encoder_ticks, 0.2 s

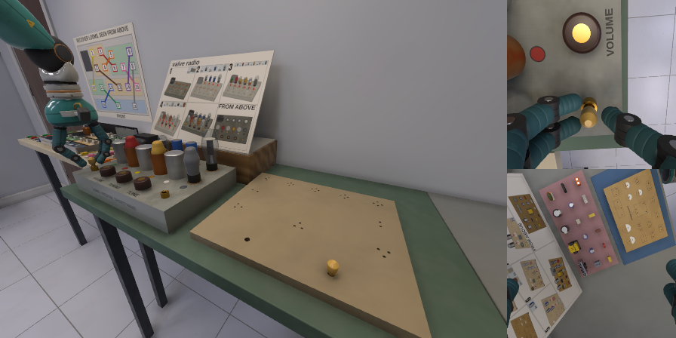R joints -27 111 70 116 -58 105 132, 297 -365 333, 0 1 -100, 0 100 1, 126, tips 0 -75 146, 12 74 147, -12 74 147. L joints 60 128 -103 94 -51 47 153, 152 691 72, 1 0 -100, -97 -22 -1, 17, tips 0 18 146, 12 -17 147, -12 -17 147. Torso joints 467. Base. Head 49 23. Camera 169 69 237, 61 69 -39, 75 -66 0
1744,3312,2839,3366,1386,3245,3549,126,0,-75,146,12,74,147,-12,74,147,2729,3507,876,3116,1473,2578,3784,17,0,18,146,12,-17,147,-12,-17,147,467,0,0,2048,2602,2309

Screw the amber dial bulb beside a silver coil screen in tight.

1744,3312,2839,3366,1386,3244,3549,126,0,-75,146,12,74,147,-12,74,147,2728,3508,877,3116,1474,2578,3786,17,0,18,145,12,-17,147,-12,-17,147,467,0,0,2048,2602,2309
